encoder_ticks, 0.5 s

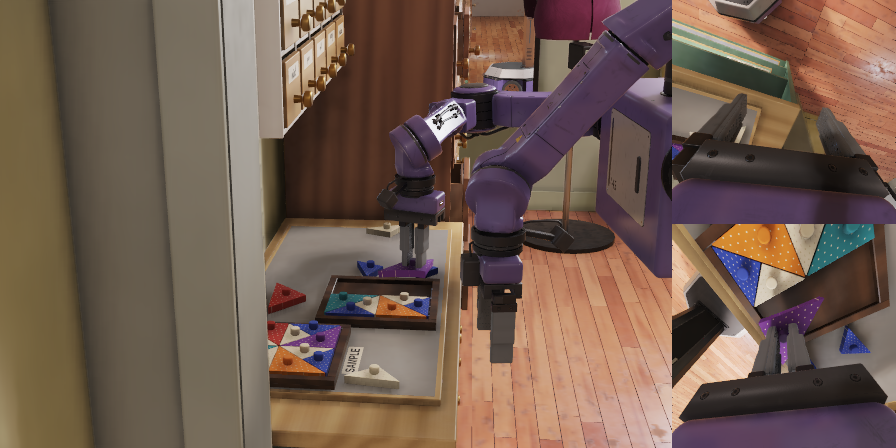R joints 85 40 93 109 -58 -111 -138, 457 -109 86, 0 -1 -100, 89 -45 1, 15. L joints 168 17 -6 129 -13 -46 21, 390 310 125, 0 0 -100, 0 100 0, 94. Torso joints 710. Base. Camera 612 1492 666, -1 -95 -31, -100 2 -2
3019,2503,3101,3291,1391,784,476,15,3959,2244,1976,3511,1904,1524,2291,94,710,0,0,2048

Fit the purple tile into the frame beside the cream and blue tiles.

2992,2479,3103,3284,1359,799,399,13,3957,2245,1976,3511,1903,1526,2290,94,710,0,0,2048
